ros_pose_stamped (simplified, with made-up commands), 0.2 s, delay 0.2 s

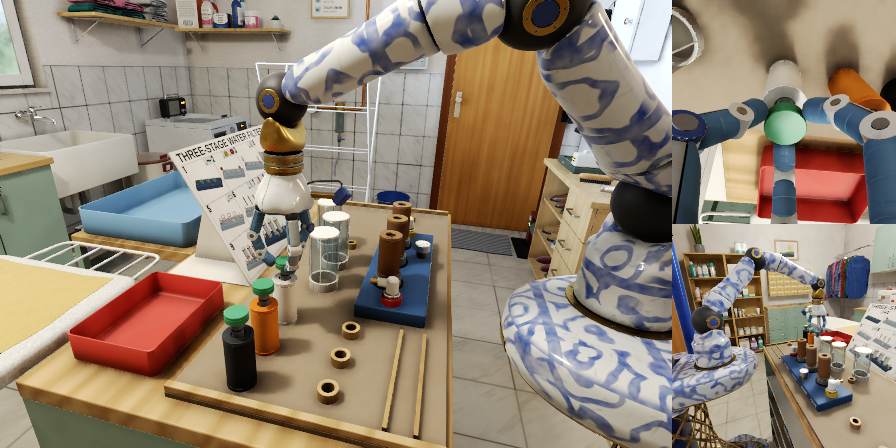R 584 88 126, 0 0 -100, 36 93 0, 31, tips 0 -22 146, 21 12 146, -21 12 146. Base. Camera 348 620 422, 25 -89 -37, -96 -28 2
pose: {position: {x: 0.5841, y: 0.0884, z: 0.1260}, orientation: {x: 0.184, y: 0.983, z: 0.001, w: 0.002}}
gripper: {position: 0.0309}
thumb: {thumb_x: 0.0000, thumb_y: -0.0222, thumb_z: 0.1458}
index: {index_x: 0.0205, index_y: 0.0123, index_z: 0.1463}
middle: {middle_x: -0.0209, middle_y: 0.0124, middle_z: 0.1461}
base: {forward: 0.0000, left: 0.0000, turn_left: 0.000}

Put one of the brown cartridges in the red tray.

pose: {position: {x: 0.5841, y: 0.0883, z: 0.1261}, orientation: {x: 0.184, y: 0.983, z: 0.001, w: 0.002}}
gripper: {position: 0.0606}
thumb: {thumb_x: 0.0000, thumb_y: -0.0379, thumb_z: 0.1459}
index: {index_x: 0.0331, index_y: 0.0196, index_z: 0.1463}
middle: {middle_x: -0.0336, middle_y: 0.0197, middle_z: 0.1462}
base: {forward: 0.0000, left: 0.0001, turn_left: 0.000}
